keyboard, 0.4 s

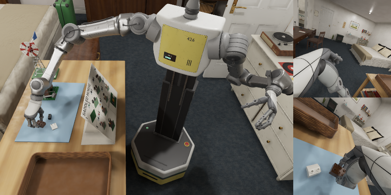R -561 1013 729, -3 100 -2, -30 -3 -95, 25, tips 15 28 134, 26 69 135, 7 70 135, -11 43 67. L 523 707 599, -78 59 -20, -20 6 98, 104, tips 9 10 133, 25 -112 135, 6 -113 135, -11 -113 131. Camera 1066, 5 72 69, 100 -7 0

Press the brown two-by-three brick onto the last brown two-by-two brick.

R> a7 r29 w59 k9 e17 j13 x15 ring 0 1 -4 L> d1 w1
